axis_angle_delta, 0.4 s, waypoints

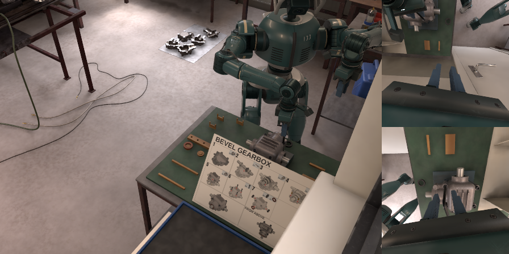R 537 -84 1072, 3 6 -100, 91 -40 0, 30. L 522 99 1258, 1 0 -100, -70 71 0, 22. Base. Camera 1645 -454 2157, -72 -1 -69, 0 100 -1

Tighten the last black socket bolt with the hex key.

right position: -0.3 0.0 0.0; rotation: -0.13 -0.63 0.76 3.4; gripper: 0.0
left position: 0.0 0.0 0.0
base: 0.0 0.0 0.0
